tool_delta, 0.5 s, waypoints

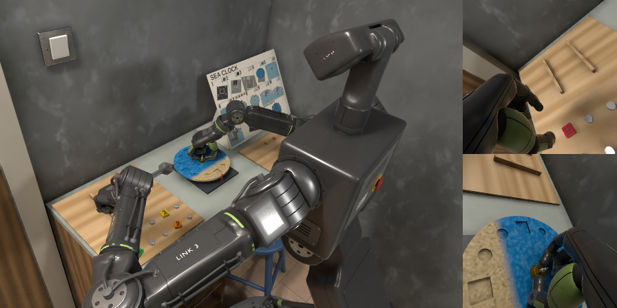R -26 827 1025, 0 100 0, -100 0 -9, 6, tips 16 33 105, 18 63 108, 7 44 64, -10 41 57, -21 40 52. L -223 748 673, 1 100 1, 74 0 -68, 21, tips 15 -22 125, 15 -71 126, 7 -44 74, -10 -40 66, -22 -39 59. Base. Camera 864, 6 61 79, 100 -9 0

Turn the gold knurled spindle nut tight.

R500498502500500623494t502503499i501494497m500500499r499501499l500501499 L500500500500500500499t500500500i501500500r500500500l500500500 B500500499
